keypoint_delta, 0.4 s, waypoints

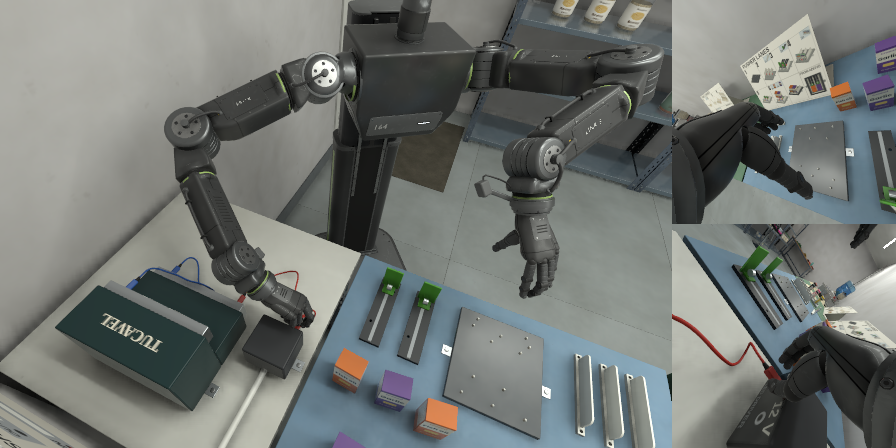R -45 737 341, 11 98 -19, 97 -15 -18, 25, tips 14 21 104, 15 60 105, 4 58 105, -8 34 50, -18 33 46. L 352 516 347, 0 100 0, -24 0 97, 81, tips 13 10 103, 18 -89 104, 3 -90 105, -11 -90 102, -24 -88 86. Base. Camera 800, 5 76 65, 100 -6 0

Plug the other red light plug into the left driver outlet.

R511440540494501501502499499t499498500i504499501m500501500r500499505l501499503 L501500501499499499499499499 B500500500
